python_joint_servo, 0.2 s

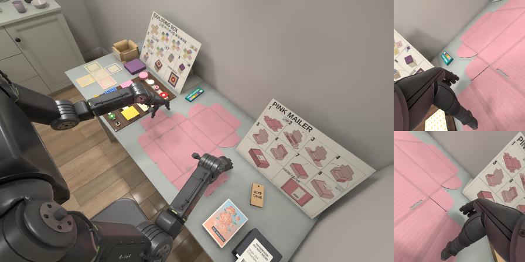R joints 17 15 -18 80 10 -60 17, 559 -202 46, -6 1 -100, 100 0 -6, 81, tips 13 -10 103, 18 89 104, 3 90 105, -11 90 102, -24 88 86. L joints 17 16 -17 80 11 -60 16, 559 213 45, -6 0 -100, -100 0 6, 81, tips 13 10 103, 18 -89 104, 3 -90 105, -11 -90 102, -24 -88 86. Torso joints 861. Base. Camera 218 -381 858, 41 39 -82, 74 -67 5
right.servo_j([0.297, 0.259, -0.311, 1.404, 0.173, -1.047, 0.291])
right.gripper.move(0.081)
right.move_thumb(0.013, -0.010, 0.103)
right.move_index(0.018, 0.089, 0.104)
right.move_middle(0.003, 0.090, 0.105)
right.move_ring(-0.011, 0.090, 0.102)
right.move_little(-0.024, 0.088, 0.086)
left.servo_j([0.298, 0.276, -0.301, 1.396, 0.198, -1.041, 0.272])
left.gripper.move(0.081)
left.move_thumb(0.013, 0.010, 0.103)
left.move_index(0.018, -0.089, 0.104)
left.move_middle(0.003, -0.090, 0.105)
left.move_ring(-0.011, -0.090, 0.102)
left.move_little(-0.024, -0.088, 0.086)
torso.move(0.861)
base.move(0.000, 0.000, 0.000)

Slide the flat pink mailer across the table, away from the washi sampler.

right.servo_j([0.298, 0.239, -0.319, 1.302, 0.156, -0.945, 0.288])
left.servo_j([0.297, 0.257, -0.310, 1.297, 0.181, -0.941, 0.267])
